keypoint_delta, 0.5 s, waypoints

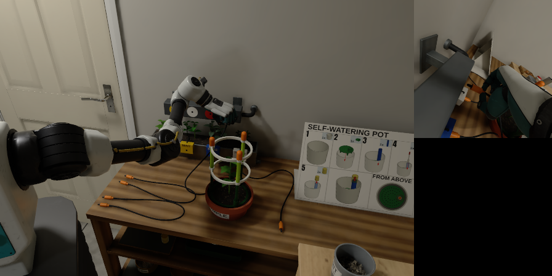R 85 602 1030, 24 97 6, 94 -22 -27, 0, tips 16 36 106, 19 53 108, 6 45 63, -10 43 56, -22 42 51. Base. Camera 823, 0 54 84, 100 0 0

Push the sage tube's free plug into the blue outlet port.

R499496503500501500500501500t502506498i501494497m500500501r500500500l501500501
